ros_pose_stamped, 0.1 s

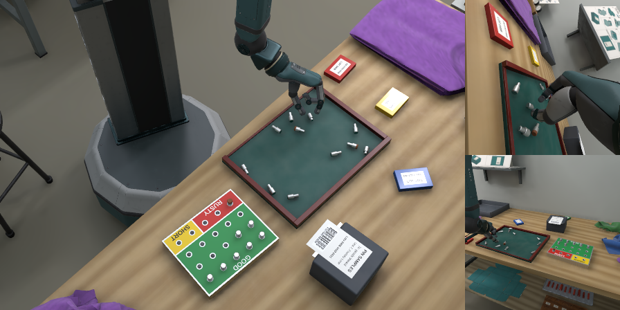R 467 333 41, 46 1 -89, 44 86 23, 10, tips 16 29 124, 15 64 125, 6 43 74. Camera 1164 -145 1133, -50 19 -84, 38 93 -1
pose: {position: {x: 0.4672, y: 0.3333, z: 0.0415}, orientation: {x: 0.252, y: 0.938, z: 0.064, w: 0.227}}
gripper: {position: 0.0101}
thumb: {thumb_x: 0.0157, thumb_y: 0.0288, thumb_z: 0.1242}
index: {index_x: 0.0154, index_y: 0.0644, index_z: 0.1254}
middle: {middle_x: 0.0063, middle_y: 0.0433, middle_z: 0.0735}

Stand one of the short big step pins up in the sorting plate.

pose: {position: {x: 0.4639, y: 0.3329, z: 0.0383}, orientation: {x: 0.105, y: 0.934, z: 0.010, w: 0.342}}
gripper: {position: 0.0099}
thumb: {thumb_x: 0.0155, thumb_y: 0.0288, thumb_z: 0.1241}
index: {index_x: 0.0152, index_y: 0.0645, index_z: 0.1253}
middle: {middle_x: 0.0063, middle_y: 0.0433, middle_z: 0.0746}
